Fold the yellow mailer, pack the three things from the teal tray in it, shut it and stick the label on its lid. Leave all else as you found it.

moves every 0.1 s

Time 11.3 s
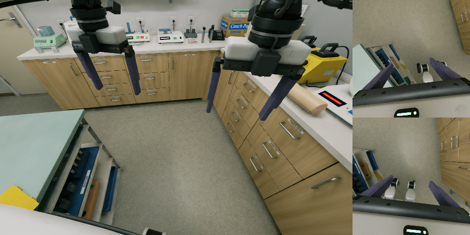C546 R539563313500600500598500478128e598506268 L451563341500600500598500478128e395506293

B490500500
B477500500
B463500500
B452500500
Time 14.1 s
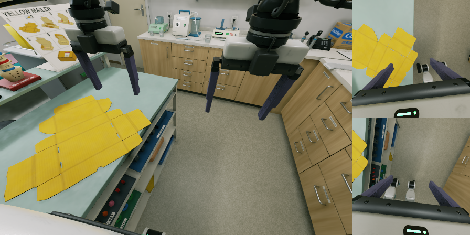C546 R538563313500600500598500478128e598506268 L451563341500600500598500478128e394506292

B500500581
B500500582
B500500582
B500500581
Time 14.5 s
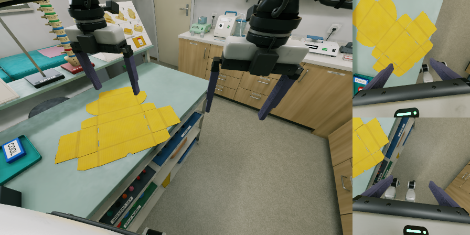C546 R538563313500600500598500478128e598506268 L450563341500600500598500478128e394506292

B500500579
B500500577
B500500574
B500500570
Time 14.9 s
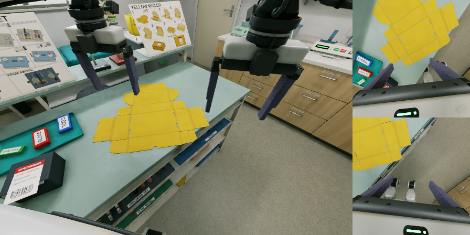C546 R538563313500600500598500478128e598506268 L450563341500600500598500478128e394506292

B500500566
L501500500 B500500561
B500500556
B500500550
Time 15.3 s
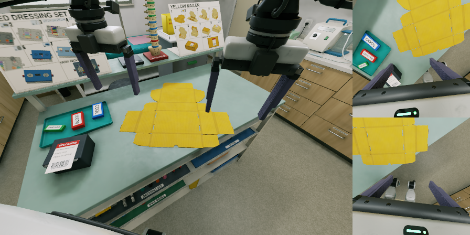C546 R538563313500600500598500478128e598506268 L451563341500600500598500478128e394506292

R501500500 B500500543
B500500536
L501500500 B500500530
B500500523
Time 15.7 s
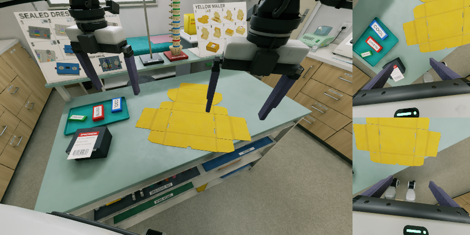C546 R539563313500600500598500478128e598506268 L451563341500600500598500478128e394506292

B500500515
R501500499 L501500501 B500500507
hold
hold
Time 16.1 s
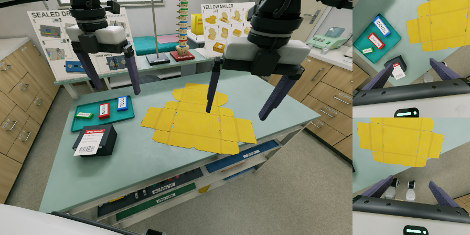C546 R539563313500600500598500478128e598506268 L451563341500600500598500478128e394506293

hold
hold
R505505507501500500460 L503505506502500500460
R511512515503500499460 L506512514504500499460
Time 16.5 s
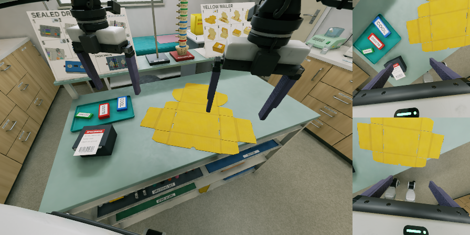C546 R540563314500600501598500478128e599507268 L452563342500600501598500478128e395506293

R518522525505500499460 L511521524506500499460
R524529534507500499500 L514527531508499498460
R528532538507500499500 L515531535510499498460
R528532539508499498460 L515531536511500498460
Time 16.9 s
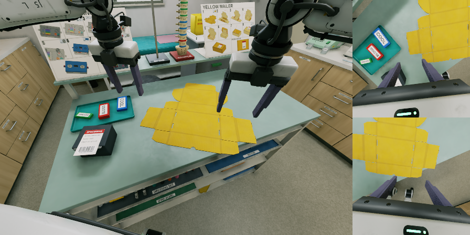C546 R549575327501600509598500478090e602514269 L457575354502599512598500479064e398510297

R529532539509499498460 L516531536510500498460e512509511
R529533539509500498460e505515501 L516531537510499497460e513510512
R528533540508500498460 L516531537511499497476e513512512
R527532540508499498469 L516532537511500498500
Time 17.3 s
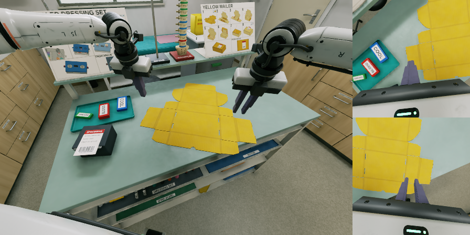C546 R562590344504598520598500479011e604521270 L464588370506596527598500480000e404515303

R528532539508499498500 L516532536510500498500
R528533540509500499500 L516532536509499498500
R528533540509500499500 L516533534507499498500
R527532539508500498500 L517535532504500499500
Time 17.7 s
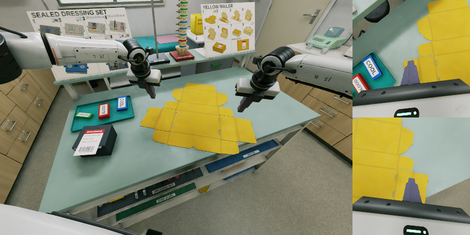C546 R575604361506595531598500480000e603531273 L471603386508592538598500480000e414524309

R524531536508500498500 L516535528
R518530531507499499500 L513533524
R510526522 L509528517
R503523514 L506524511
